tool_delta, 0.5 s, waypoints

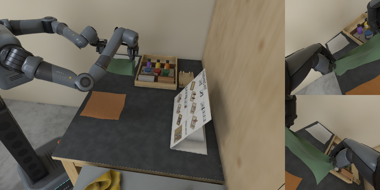R -66 608 1092, -3 100 -1, 14 1 99, 0, tips 18 45 121, 25 59 124, 6 55 124, -14 43 56. L -255 604 1118, 3 100 -1, -15 -1 -99, 0, tips 17 -42 121, 25 -60 124, 6 -57 124, -14 -42 57. Base. Camera 1679, 1 64 77, 100 -1 0

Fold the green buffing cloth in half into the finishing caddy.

R500500500t503520490i499487495m500488494r500500500 L500500500500500500501t503479490i499514495m500511495r500500500 B538500499
